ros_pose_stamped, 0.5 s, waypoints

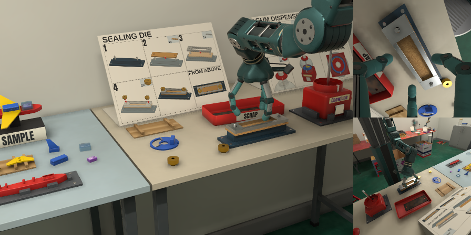R 445 -219 75, -3 1 -100, -7 100 1, 81, tips 0 -49 153, 42 25 153, -42 24 152. Base. Camera -125 799 517, 60 -71 -37, -77 -64 -4
pose: {position: {x: 0.4447, y: -0.2189, z: 0.0753}, orientation: {x: 0.035, y: -0.999, z: -0.004, w: 0.015}}
gripper: {position: 0.0813}
thumb: {thumb_x: 0.0000, thumb_y: -0.0490, thumb_z: 0.1526}
index: {index_x: 0.0425, index_y: 0.0245, index_z: 0.1525}
middle: {middle_x: -0.0423, middle_y: 0.0244, middle_z: 0.1524}
base: {forward: 0.0000, left: 0.0000, turn_left: 0.000}

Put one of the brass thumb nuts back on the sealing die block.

pose: {position: {x: 0.4473, y: -0.1860, z: 0.0880}, orientation: {x: 0.144, y: -0.989, z: -0.015, w: 0.022}}
gripper: {position: 0.0548}
thumb: {thumb_x: 0.0000, thumb_y: -0.0340, thumb_z: 0.1526}
index: {index_x: 0.0306, index_y: 0.0175, index_z: 0.1525}
middle: {middle_x: -0.0304, middle_y: 0.0173, middle_z: 0.1524}
